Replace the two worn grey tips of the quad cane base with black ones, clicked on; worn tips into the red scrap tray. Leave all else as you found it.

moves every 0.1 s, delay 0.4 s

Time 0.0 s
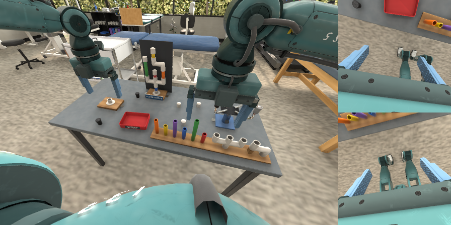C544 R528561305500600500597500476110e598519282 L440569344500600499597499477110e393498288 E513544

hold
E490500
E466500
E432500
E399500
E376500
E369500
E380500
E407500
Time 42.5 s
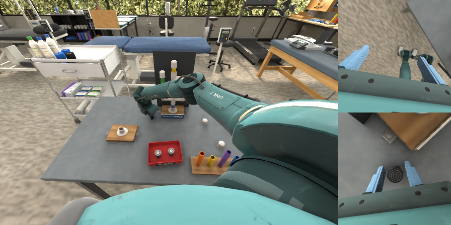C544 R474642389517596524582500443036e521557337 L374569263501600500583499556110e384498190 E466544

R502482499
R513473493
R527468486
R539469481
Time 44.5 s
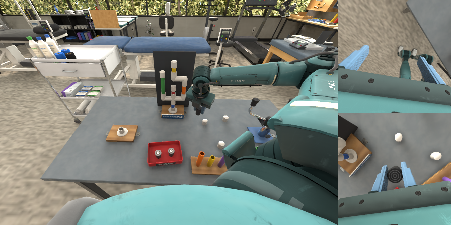C544 R545602359516596524582501443029e603539315 L374569263501600500583499556110e384498190 E466544

R553483486
R552484487
R554485487500500499500
R554485489e504512460
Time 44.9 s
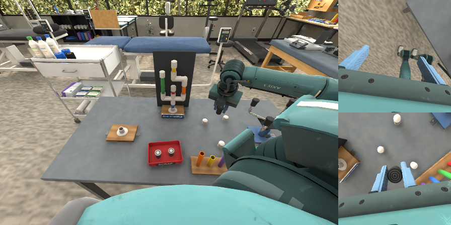C544 R567595353516596524582501443029e616548292 L374568263501600500583499556110e384498190 E466544

R554486489e503506462
R554487490e502497467
R555487490
R556488491
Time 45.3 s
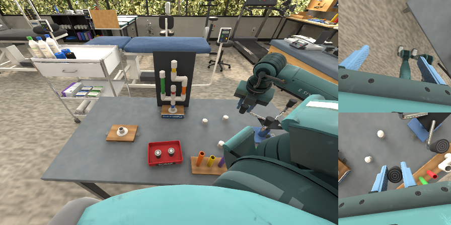C544 R589589347517596524582500443029e619554273 L374569263501600500583499556110e384498190 E466544

R555490491
R556492492e499500486
R556494493e499501491
R556497494e499501494
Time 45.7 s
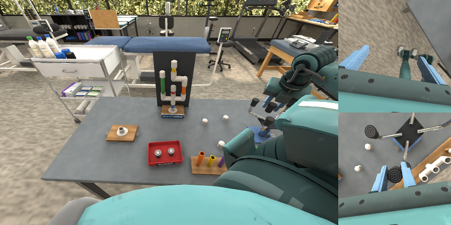C544 R609584343517596524582500443029e620553260 L374569263501600500583499556110e384498190 E466544

R555503495e500498498
R550514496
R542524497
R526526499
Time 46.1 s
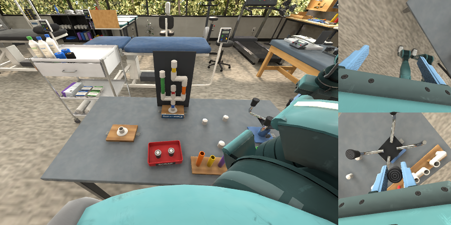C544 R635581340516596524582500443029e619553256 L374569263501600500583499556110e384498190 E466544

R510522500e498510500
R501513501e498508498
hold
hold
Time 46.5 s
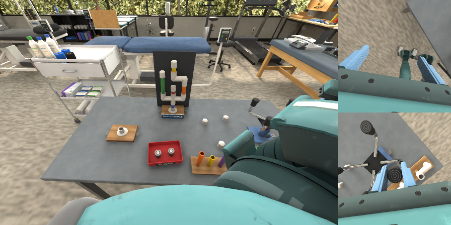C544 R652589338517596524582500443029e619553256 L374569263501600500583499556110e384498190 E466544

hold
R500506500500500500490
R500511500500500500490
R500513500500500500490
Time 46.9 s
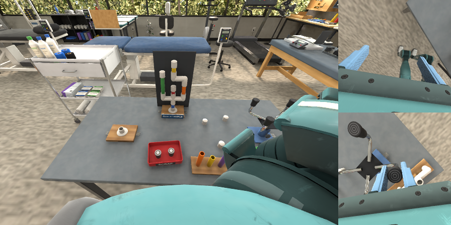C544 R653592338517595524582500443029e619555256 L374568263501600500583499556110e384498190 E466544

R500512500
R500512500
R500512500
R500514500e498508500
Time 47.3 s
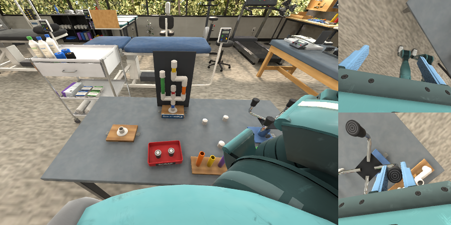C544 R653595338517596524582500443029e619556255 L374568263501600500583499556110e384498190 E466544

R500515500
R500516500
R500519500
R500516500
